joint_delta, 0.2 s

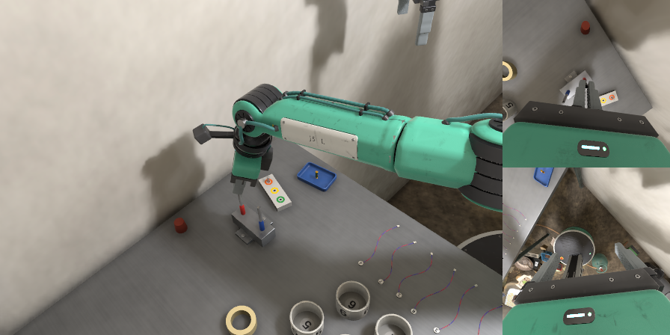R joints -27 133 43 124 -54 77 -125, 436 -248 299, 0 0 -100, 0 -100 0, 110. L joints 96 -3 -112 40 102 -66 34, 825 -28 123, 29 -6 -95, -16 -99 1, 6. Torso joints 639. Camera 764 568 818, 3 -68 -73, -99 7 -11

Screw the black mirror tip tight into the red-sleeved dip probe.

R501499500501500501500500 L481526554497526505192494
